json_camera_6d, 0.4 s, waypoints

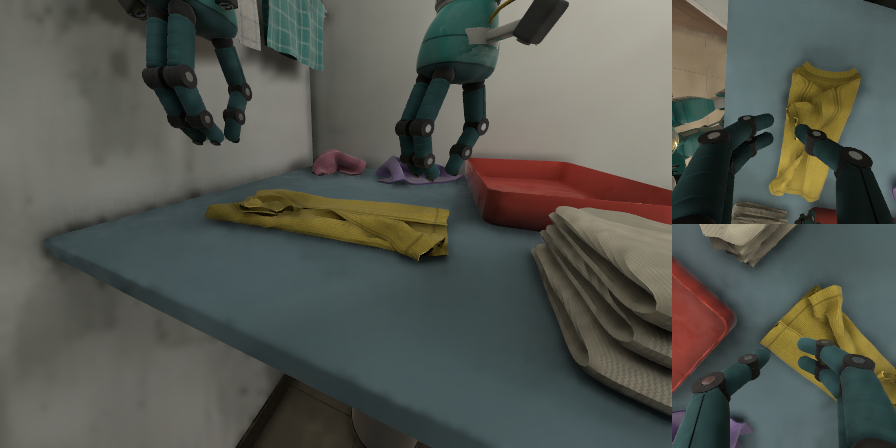R 128 -74 275, 1 92 40, -91 17 -38, 30, tips 0 -24 146, 12 23 146, -12 23 146. L -131 -107 251, 0 92 39, 27 -38 89, 23, tips 0 21 146, 12 -19 147, -12 -19 147. Base. Head 17 23. Camera 123, 0 -92 -39
{"right": {"position": [0.128, -0.074, 0.275], "rotation": [0.421, 0.361, -0.832, -0.907, 0.173, -0.383], "gripper": 0.030, "thumb": [0.000, -0.024, 0.146], "index": [0.012, 0.023, 0.146], "middle": [-0.012, 0.023, 0.146]}, "left": {"position": [-0.131, -0.107, 0.251], "rotation": [-0.964, -0.104, 0.244, 0.265, -0.381, 0.886], "gripper": 0.023, "thumb": [0.000, 0.021, 0.146], "index": [0.012, -0.019, 0.147], "middle": [-0.012, -0.019, 0.147]}, "base": [0.000, 0.000, 0.000], "head": [0.299, 0.401]}

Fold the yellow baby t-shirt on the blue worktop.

{"right": {"position": [0.123, -0.055, 0.270], "rotation": [-0.004, 0.398, -0.917, -1.000, 0.000, 0.005], "gripper": 0.030, "thumb": [0.000, -0.024, 0.146], "index": [0.012, 0.023, 0.146], "middle": [-0.012, 0.024, 0.146]}, "left": {"position": [-0.146, -0.125, 0.220], "rotation": [-0.941, -0.136, 0.311, 0.339, -0.372, 0.864], "gripper": 0.023, "thumb": [0.000, 0.021, 0.146], "index": [0.012, -0.019, 0.147], "middle": [-0.012, -0.020, 0.147]}, "base": [0.000, 0.000, 0.000], "head": [0.300, 0.400]}
